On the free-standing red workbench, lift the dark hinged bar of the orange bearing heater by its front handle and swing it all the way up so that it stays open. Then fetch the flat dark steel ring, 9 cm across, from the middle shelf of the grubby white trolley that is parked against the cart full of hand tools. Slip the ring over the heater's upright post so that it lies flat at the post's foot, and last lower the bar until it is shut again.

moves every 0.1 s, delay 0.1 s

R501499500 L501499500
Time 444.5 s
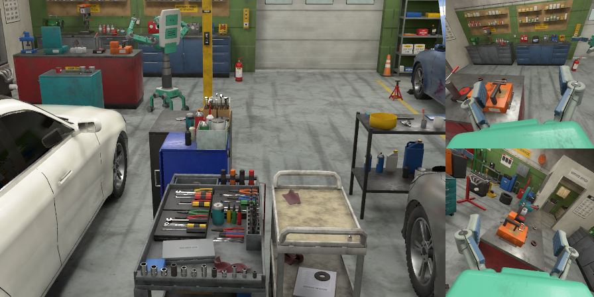C520 R232676999401507485484477596116e354708999 L161668999491507599598485510116e161717999

B501500504
L502498499 B504499513
B509499526
R501499500 B514498540
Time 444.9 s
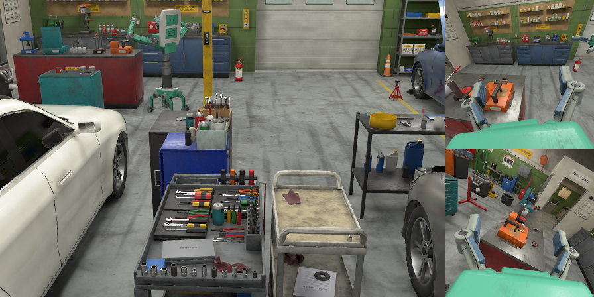C520 R228675999402507482480477595116e348708999 L160668999487507599598485514116e164717999

B518498552
B520497562
B523498569
B525497575
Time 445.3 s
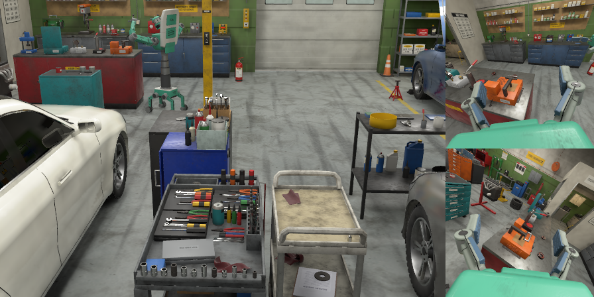C520 R206676999407507465464477591116e317708999 L154668999471507595594485530116e179717999

B526497578
B526497579
B525498576
B523498570
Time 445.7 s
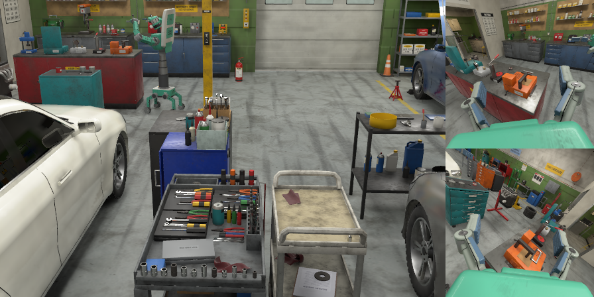C520 R179676999417507445445477580116e273708999 L151668999450507586585485551116e201717999

R502498498 B521498563
B518498554
B514498543
B509499530
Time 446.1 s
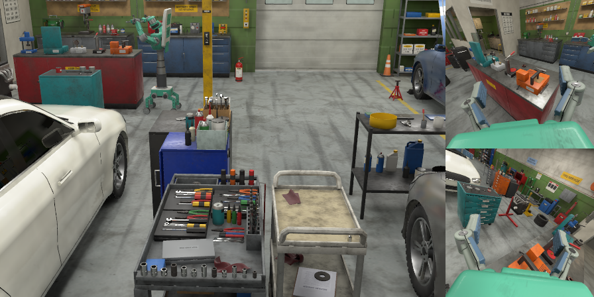C520 R162676999427507432433477570116e240708999 L152668999437507577576485564116e218717999

B505499515
hold
hold
hold
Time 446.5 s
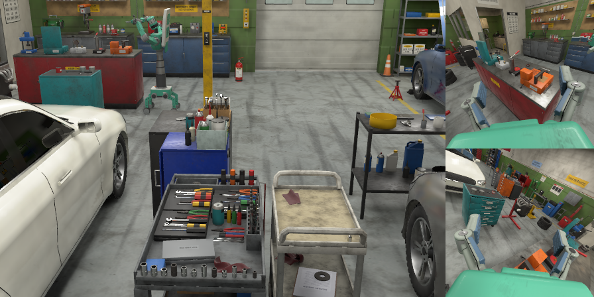C520 R160675999429507430431477568116e235708999 L152668999435507575574485566116e221717999

hold
hold
R496506506500502498460
R491514512500505496460
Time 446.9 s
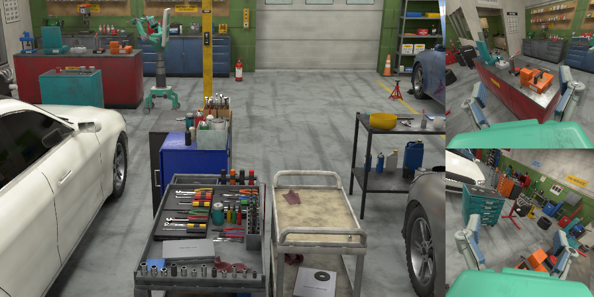C520 R159676999428508431431478569116e235709999 L152668999435507575574485566116e221717999

R484524520500509493460
R478531526501512491500
R474537530501514489460
R473539533501515488460
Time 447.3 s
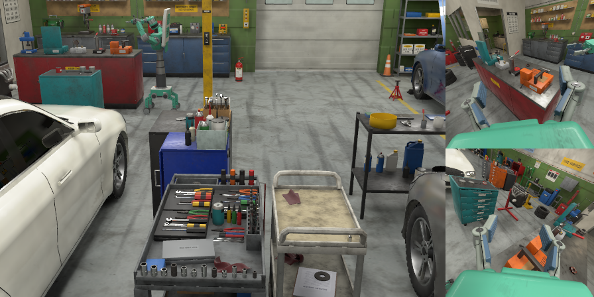C520 R150689999420518443441485579076e236713999 L152668999435507575574485565116e221717999

R472540533501515488460
R472539533501515488460
R472539533501515488500
R473540533501516488461
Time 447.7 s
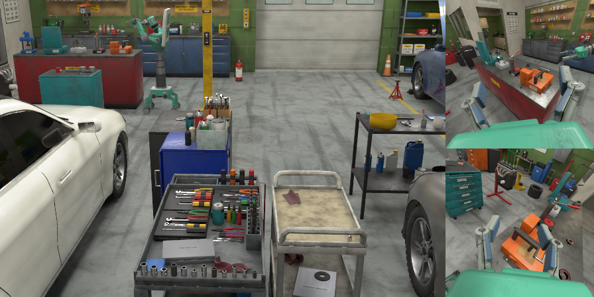C520 R138706999414533461457494590046e235716999 L152668999435507575574485566116e221717999

R473541533501516488500
R473540533501515488500
R473540533501515487500
R473540532501515487500
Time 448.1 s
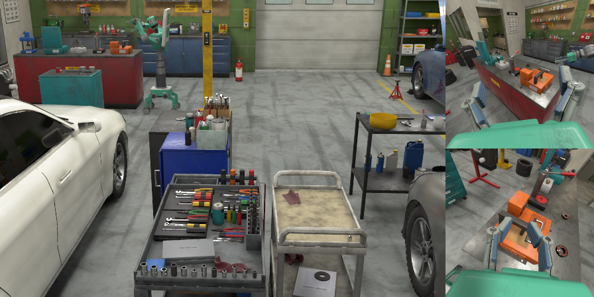C520 R126724999415548480477499597030e232717999 L152668999435507575574485566116e221717999

R473539532501515488500
R473539532501515489500
R475536528501514490500
R479532522501512491500
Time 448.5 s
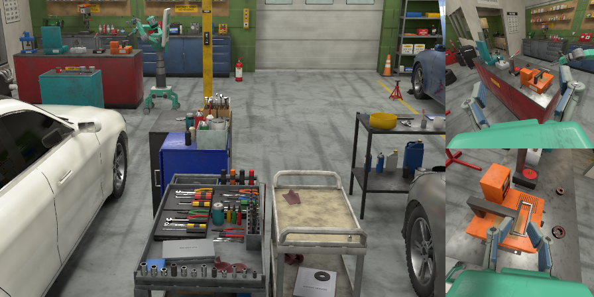C520 R114741999422562498497500600030e224714999 L152668999435507575574485566116e221717999

R483525515500508494500e481500493
R486519508500504497500
R488517504
R488517502
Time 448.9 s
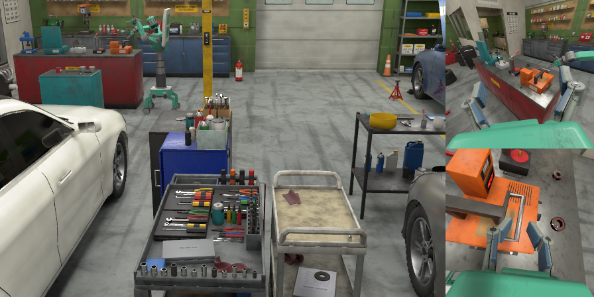C520 R107751999426567503505500600030e218715999 L152668999435507575574485566116e221717999

R488517501
R488517501
R489515501
R492513500
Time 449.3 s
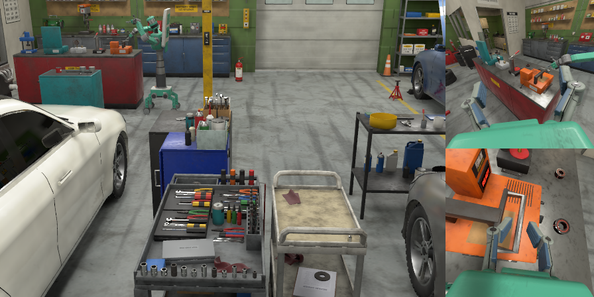C520 R102759999426567503505500600030e214716999 L152668999435507575574485566116e221717999

R496506500
hold
R501498500
R501498500500500500470
hold
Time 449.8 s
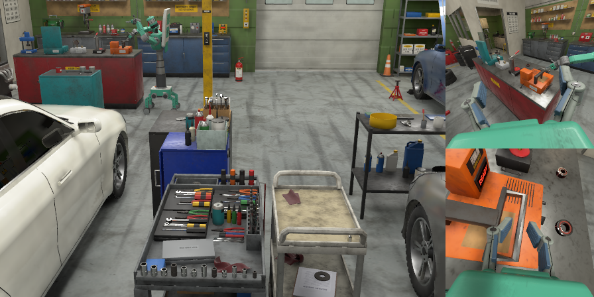C520 R101761999426567503505500600030e212716999 L152668999435507575574485565116e221717999

hold
hold
R502498500
hold
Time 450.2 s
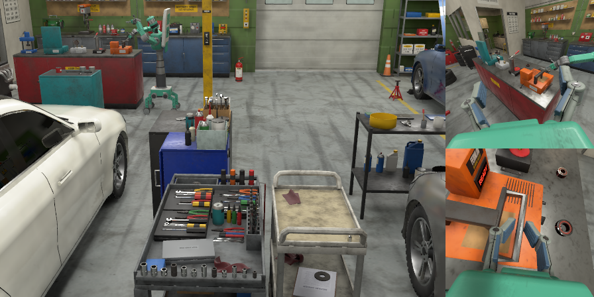C520 R100761999426567504505500600015e212716999 L152668999435507575574485565116e221717999

hold
hold
R502491498504500500500
R502483496508500500500
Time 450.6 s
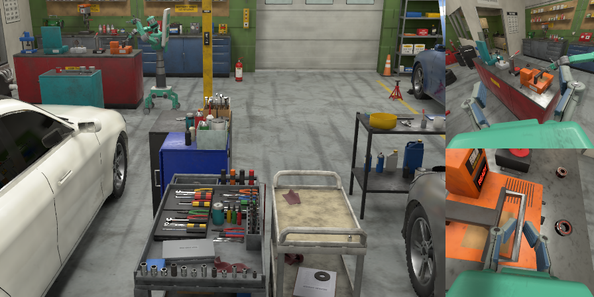C520 R100761999426567505505498600015e212716999 L152668999435507575574485566116e221717999

R502472494513500500500
R502465491517500500500
R502461488519500500500
R502460485520500500500
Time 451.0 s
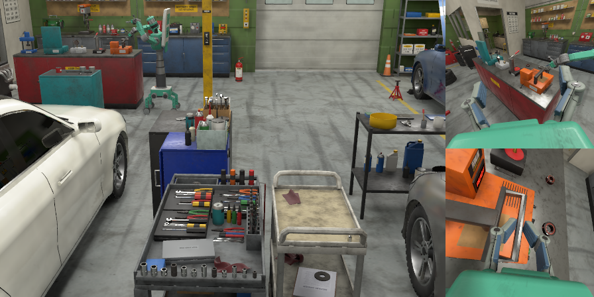C520 R100749999427566520505476597015e208706999 L152668999435507575574485566116e221717999

R501461482520499501500
R501462479520499501500
R501464477520499500500
R501465474520500500500
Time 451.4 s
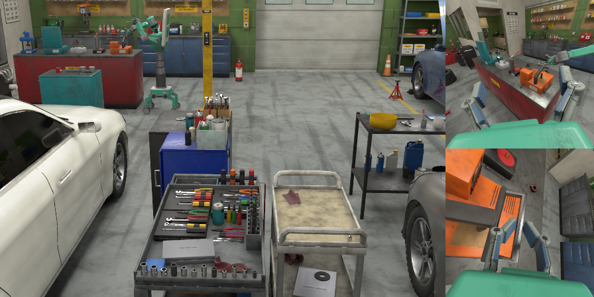C520 R100737999428559536505452587015e204697999 L152668999435507575574485566116e221717999

R501467472520500500500
R501469470520499500500
R501472468520499500500e485482461
R501474467520499500500
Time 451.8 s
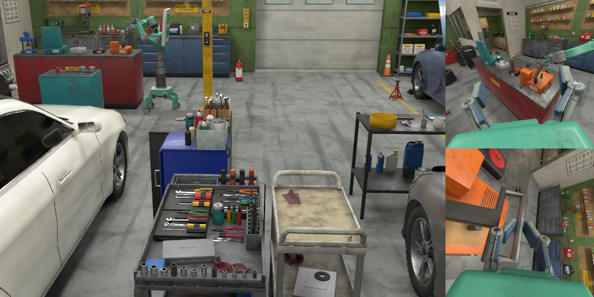C520 R099725999429545554504426567015e197684999 L152668999435507575574485566116e221717999

R501477465520499500500
R501479464520499500500
R501482463520499500500
R501485462520500499500
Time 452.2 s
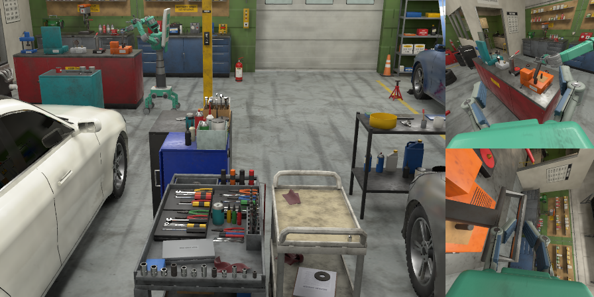C520 R098717999429528565502409542015e192678999 L152668999435507575574485566116e221717999

R501488462519500499500
R502491463519499500500
R502493465518499500500
R502495467516500500500
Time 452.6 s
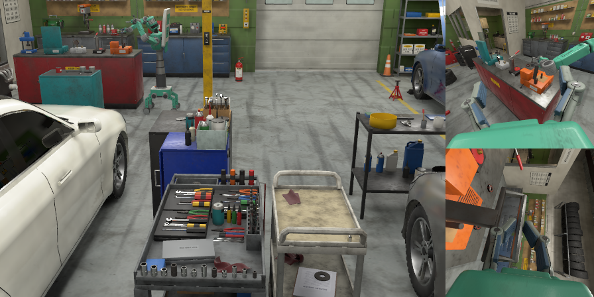C520 R098714999429510570501401515015e188677999 L152668999435507575574485566116e221717999

R502497470515500500500
R502499474513499500500
R503499479511499500500
R503499484508500500500
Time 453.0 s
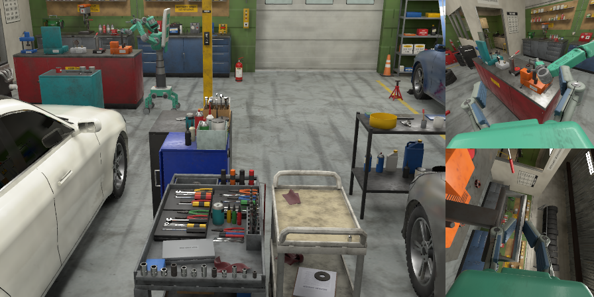C520 R097715999429497571500400496015e186679999 L152668999435507575574485566116e221717999

R503499489505500500500
R503498493504500500500
R503497496
hold
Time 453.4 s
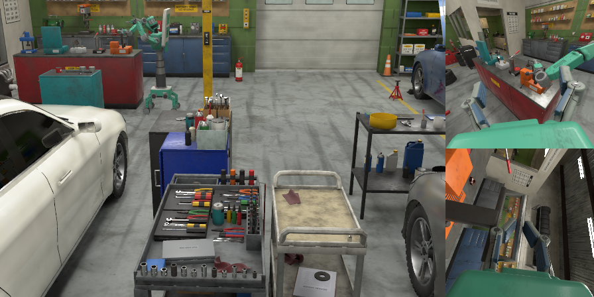C520 R097715999429493571499401490015e185680999 L152668999435507575574485565116e221717999

hold
hold
R502498500500500500500
hold
hold
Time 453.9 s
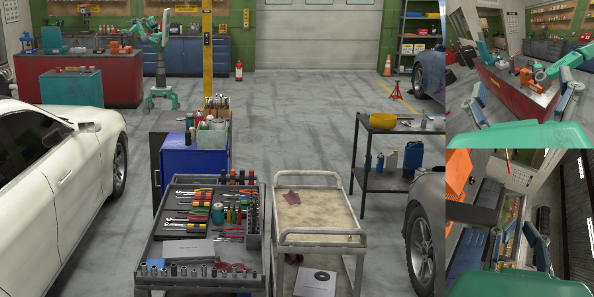C520 R097715999429493571499401490015e185680999 L152668999435507575574485565116e221717999

hold
R502498501
hold
hold
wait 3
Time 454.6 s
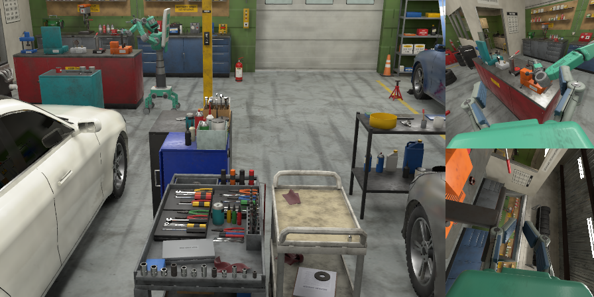C520 R097715999429493571499401490015e185680999 L152668999435507575574485565116e221717999

hold
hold
hold
R502498501500500500517
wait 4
R501499502
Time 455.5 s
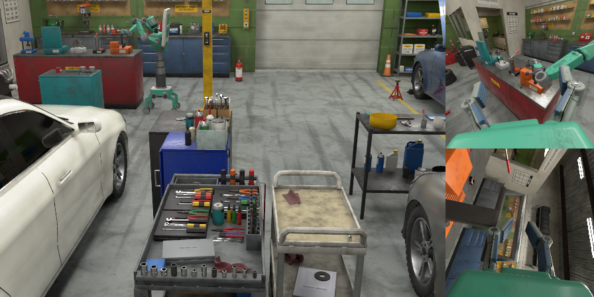C520 R097715999429493571499401490032e185680999 L152668999435507575574485565116e221717999

R504500498499500500500 L498498503499499500500
R512500490497499500500 L490497507497497501500
R521500480494499500500 L480496511494495501500
R529501475490499500500e512491483 L471496515491493501500
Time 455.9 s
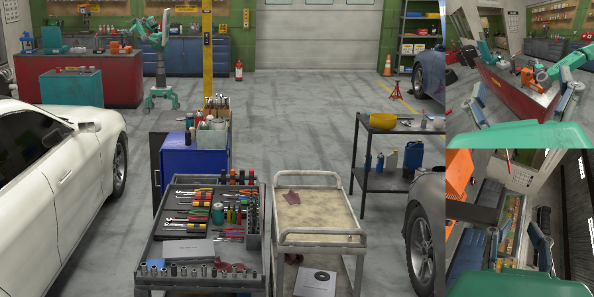C520 R100715999429495570499400493032e186679999 L149667999433509573572487568116e219713999

R532505479485499500500e514489488 L465495518489491501500
R531508491479499499500e509490507 L462495519489490502500
R526512506473499499500 L461494520489490502500
R521515519470499499500 L459495521488490502500
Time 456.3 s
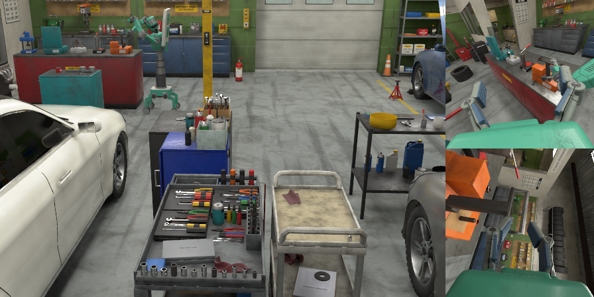C520 R112718999428512568499401517032e191674999 L134666999424518563564499577116e210700999

R518517525469499498540 L461494521488490502500
R518516527469499498540 L463495519489490502500e479476530
R518516527469499499540 L469495515491491502500e482482526
R518516526469499499540 L478496510493493502500
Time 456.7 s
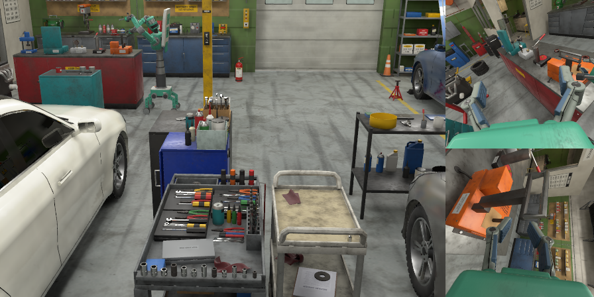C520 R120726999427541554497418557043e193674999 L117664999416525548553514584116e202689999

R518516525470499498540 L487496506496496502500
R519515524470498498540
R519515523470498499528
R518515524470499499500
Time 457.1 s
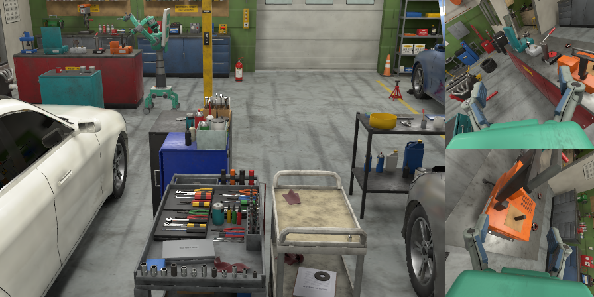C520 R127733999426561530494451587116e200682999 L112664999414526543548519586116e200687999

R517514524471499498500
R515513522473498498500
R513510518478499499500
R510507512485499500500
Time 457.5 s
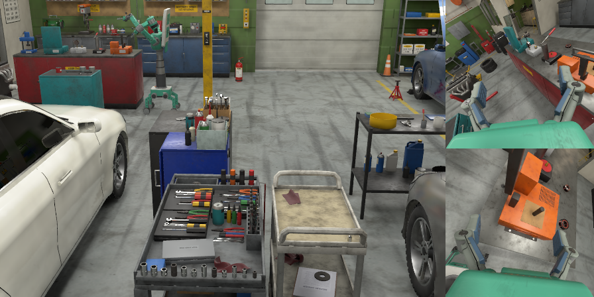C520 R134739999427568502492489599116e210697999 L112664999414526543548519586116e200687999

R506503506491500500500
hold
hold
R501499499
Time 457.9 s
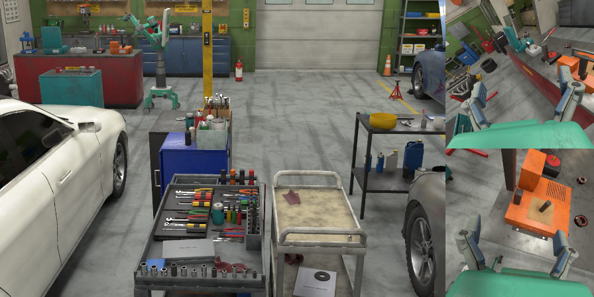C520 R136741999427568494492500600116e213701999 L112664999414526543548519586116e200687999

hold
hold
hold
R502497500 L502497499
L503497499
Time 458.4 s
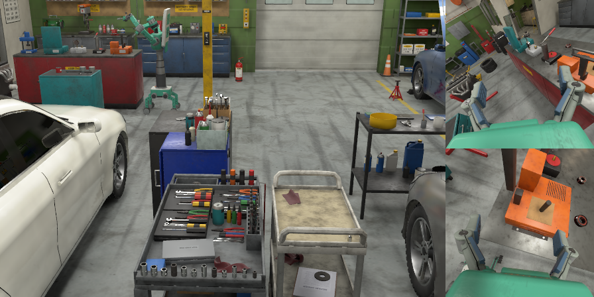C520 R136741999427568494492500600116e213701999 L112664999414526543548519586116e200687999

hold
hold
hold
B500501501
B499506506
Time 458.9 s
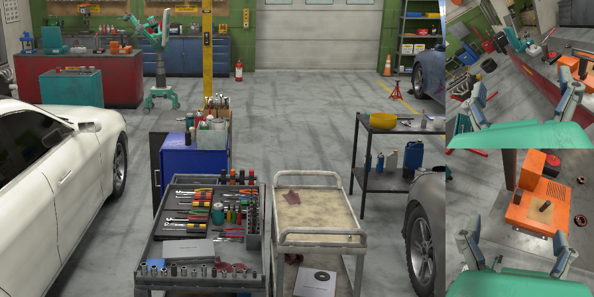C520 R136740999427568494492500600116e213701999 L112663999413526543548519586116e201687999

B498516513
B496527521
B495537530
B493545538
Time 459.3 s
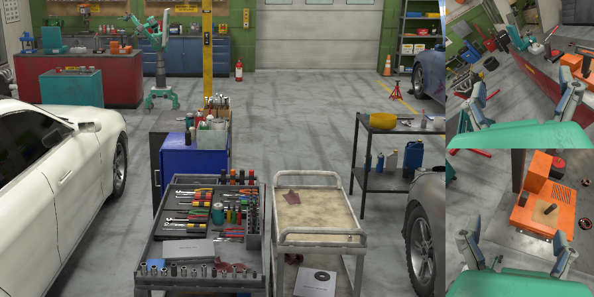C520 R134741999427568490488501599116e205700999 L115663999412526539544520588116e210687999

B492553545
B490558550
L503498499500500500500 B489562554
B488566558
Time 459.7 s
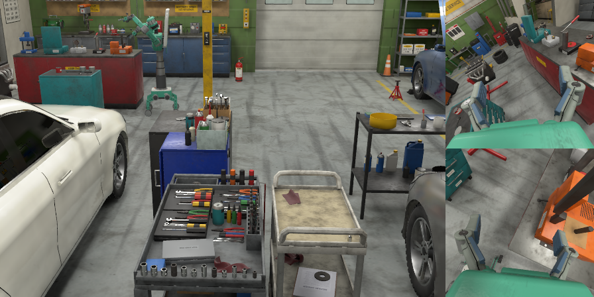C520 R130740999429568481474500597116e190700999 L127664999407526527532519593116e234688999

B488569560
B487570561
B487569560
B488567558
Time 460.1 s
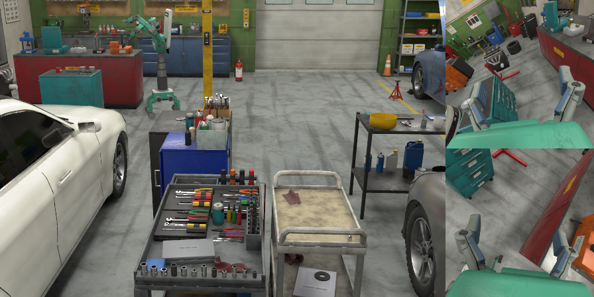C520 R134741999434568469458500591116e179701999 L150663999404526510515519597116e268687999

B489563555
B490558550
B491552545
B493545539
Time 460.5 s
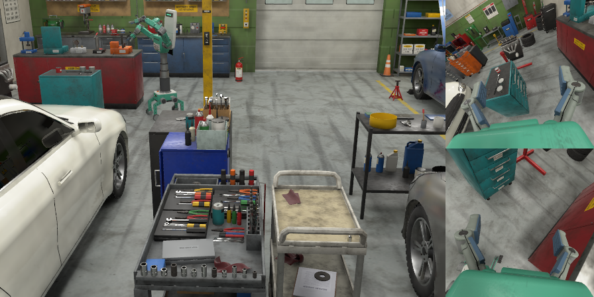C520 R146740999439568460444499583116e175701999 L179664999404526495500518598116e301686999

B495536531
B496526523
B498516514
hold
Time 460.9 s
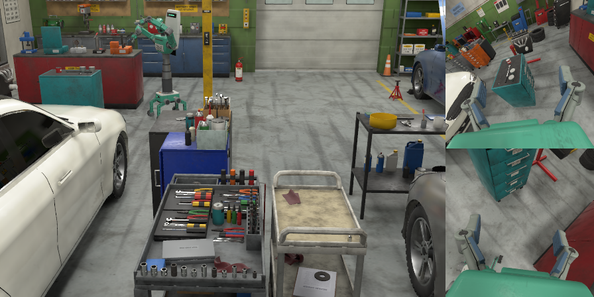C520 R155740999442568455438499578116e175702999 L196664999404526487492518598116e317686999

B503503505
B507506511
B513511520
B518517528
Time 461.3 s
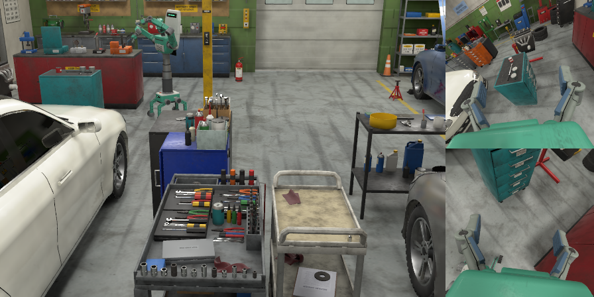C520 R154741999444568453436501577116e173702999 L197663999405526485490519598116e319686999

B523522536
B527526544
B531529551
B534532558
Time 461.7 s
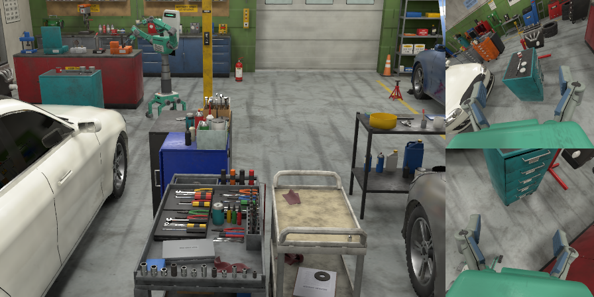C520 R153741999450568447427500569116e157700999 L209663999407526474478519596116e336687999

B538535564
B541538569
B544542574
B546546578
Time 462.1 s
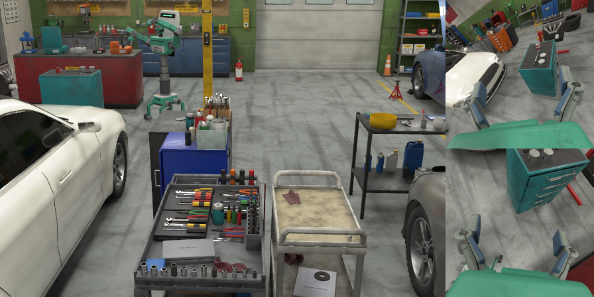C520 R159741999461568438416500554116e142701999 L231663999414526457461519590116e358687999

B547548581
B549549584
B550549585
B551550586
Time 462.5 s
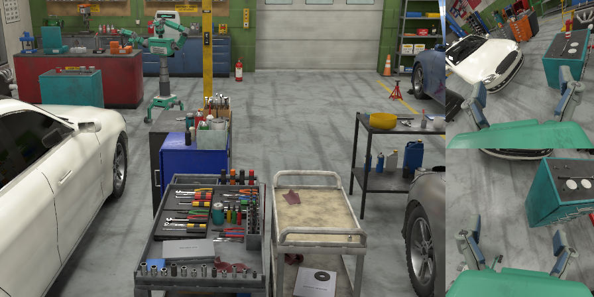C520 R179740999476568431405500532116e138700999 L269663999426526437440519578116e389687999

B550551587
B549550586
B549549584
B548547581
